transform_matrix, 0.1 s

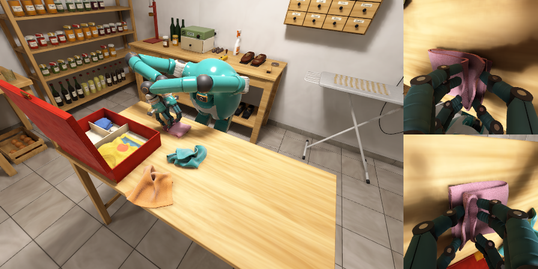R 433 -30 43, 8 42 -90, -2 91 42, 18, tips 0 -18 145, 12 17 146, -12 17 146. L 507 -39 45, -8 41 -91, -4 -91 -41, 28, tips 0 23 145, 12 -22 147, -12 -22 146. Base. Camera 1201 568 714, -69 -37 -63, -50 86 5
right matrix: -0.996 -0.024 0.081 0.433 0.013 0.908 0.418 -0.030 -0.083 0.418 -0.905 0.043; gripper: 0.018; thumb: 0.000 -0.018 0.145; index: 0.012 0.017 0.146; middle: -0.012 0.017 0.146
left matrix: 0.996 -0.039 -0.083 0.507 -0.001 -0.912 0.411 -0.039 -0.092 -0.409 -0.908 0.045; gripper: 0.028; thumb: 0.000 0.023 0.145; index: 0.012 -0.022 0.147; middle: -0.012 -0.022 0.146
base: 0.000 0.000 0.000

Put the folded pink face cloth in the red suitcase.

right matrix: -0.997 -0.022 0.078 0.433 0.011 0.916 0.401 -0.044 -0.081 0.400 -0.913 0.044; thumb: 0.000 -0.018 0.144
left matrix: 0.996 -0.039 -0.085 0.507 -0.002 -0.917 0.399 -0.049 -0.093 -0.397 -0.913 0.046
